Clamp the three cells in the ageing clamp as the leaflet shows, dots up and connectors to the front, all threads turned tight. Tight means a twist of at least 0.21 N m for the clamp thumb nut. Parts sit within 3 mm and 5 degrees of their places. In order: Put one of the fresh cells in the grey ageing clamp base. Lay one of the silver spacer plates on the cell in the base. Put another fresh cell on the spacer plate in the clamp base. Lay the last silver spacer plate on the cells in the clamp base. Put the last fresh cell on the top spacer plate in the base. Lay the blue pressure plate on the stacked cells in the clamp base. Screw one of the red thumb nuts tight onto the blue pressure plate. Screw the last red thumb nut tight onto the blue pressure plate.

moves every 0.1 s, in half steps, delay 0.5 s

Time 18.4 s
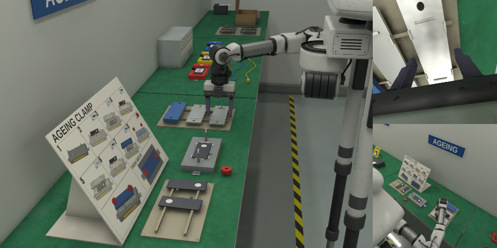C523 R527657636500600500598500480071e616592653

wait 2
R500476500
R500450494
R494426475
R488422446
R478444411
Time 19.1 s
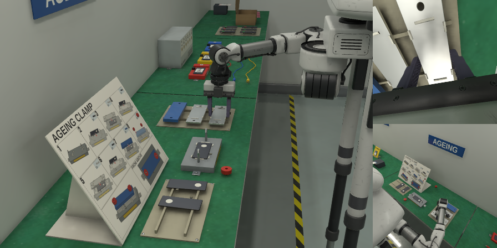C523 R527657636501600500598500480056e616592653

R474472387
R471492376
R469498374
R471500373
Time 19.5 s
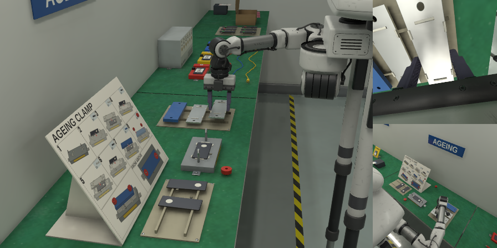C523 R526646633500600500598500480056e614585652

R471502373
R469502374
R469502374
R469502380
